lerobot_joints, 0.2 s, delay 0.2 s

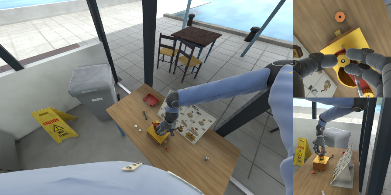R joints 85 20 -118 126 -67 -21 76, 466 -26 169, 0 1 -100, -44 90 1, 12, tips 0 -20 158, 15 15 160, -15 15 160. Torso joints 905. Camera 131 17 956, 61 19 -77, 29 -96 0
{"j1.pos": 85.1, "j2.pos": 20.3, "j3.pos": -118.4, "j4.pos": 126.2, "j5.pos": -66.9, "j6.pos": -21.3, "j7.pos": 76.3, "grip.pos": 8, "thumb_x.pos": 0.0, "thumb_y.pos": -19.5, "thumb_z.pos": 157.6, "index_x.pos": 15.2, "index_y.pos": 15.5, "index_z.pos": 159.6, "middle_x.pos": -15.2, "middle_y.pos": 14.7, "middle_z.pos": 159.7, "t1.pos": 905.3}

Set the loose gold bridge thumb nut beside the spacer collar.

{"j1.pos": 87.3, "j2.pos": 19.0, "j3.pos": -120.9, "j4.pos": 126.2, "j5.pos": -64.3, "j6.pos": -20.6, "j7.pos": 30.5, "grip.pos": 0, "thumb_x.pos": 0.0, "thumb_y.pos": -13.8, "thumb_z.pos": 155.4, "index_x.pos": 15.2, "index_y.pos": 10.4, "index_z.pos": 157.6, "middle_x.pos": -15.2, "middle_y.pos": 9.8, "middle_z.pos": 157.1, "t1.pos": 904.7}
